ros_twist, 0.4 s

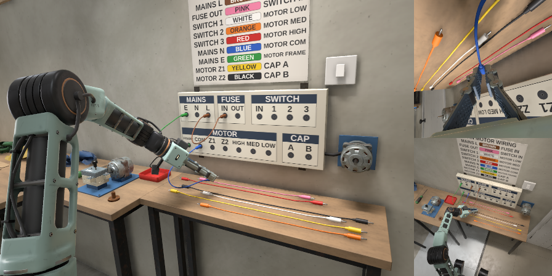R 636 82 78, 60 -48 -64, 63 78 0, 10. Base. Camera -86 -352 412, 83 50 -23, 50 -86 -6

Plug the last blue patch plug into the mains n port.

twist: {linear: {x: 0.016, y: 0.165, z: 0.166}, angular: {x: 0.00, y: 0.00, z: 0.60}}
gripper: {position: 0.000}
cmd_vel: {linear: {x: 0.000, y: 0.000}, angular: {z: 0.000}}
